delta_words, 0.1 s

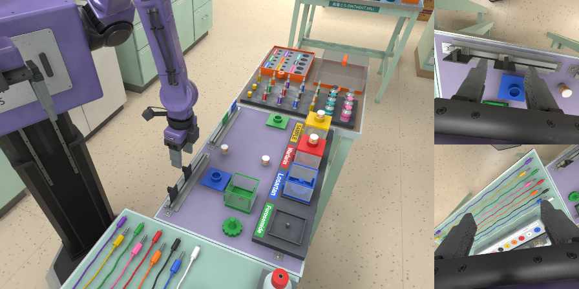R -315 294 368, 0 100 0, 76 0 65, 94. L -98 599 606, -5 100 2, 40 0 92, 54. Base. Camera 704, 0 68 74, 100 0 0

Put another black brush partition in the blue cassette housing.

R right 0 L left 3 down 4 away 1 tipaway 0
